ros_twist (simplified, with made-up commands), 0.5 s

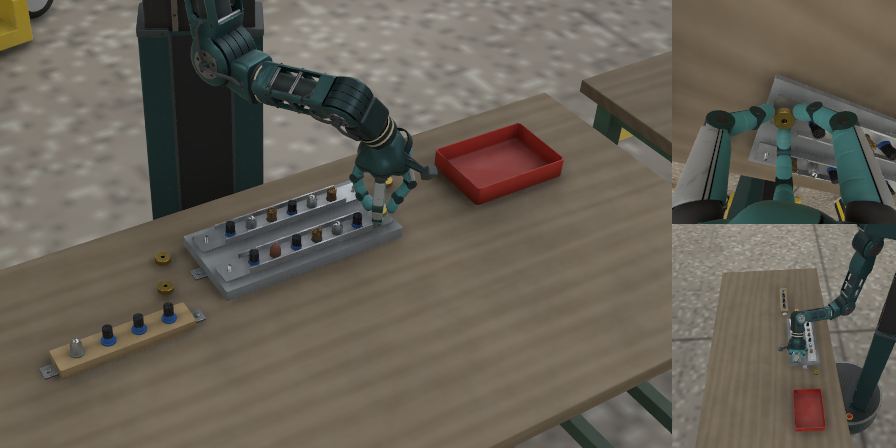R 277 305 45, 0 0 -100, 30 -96 0, 26, tips 0 -21 152, 18 11 152, -18 10 151. Base. Camera 1784 60 1229, -77 9 -63, 8 100 4

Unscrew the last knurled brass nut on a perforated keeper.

twist: {linear: {x: 0.000, y: 0.000, z: 0.001}, angular: {x: 0.00, y: 0.00, z: -0.85}}
gripper: {position: 0.019}
thumb: {thumb_x: 0.000, thumb_y: 0.010, thumb_z: 0.000}
index: {index_x: -0.005, index_y: -0.003, index_z: -0.001}
middle: {middle_x: 0.007, middle_y: -0.004, middle_z: 0.002}
cmd_vel: {linear: {x: 0.000, y: 0.000}, angular: {z: 0.000}}
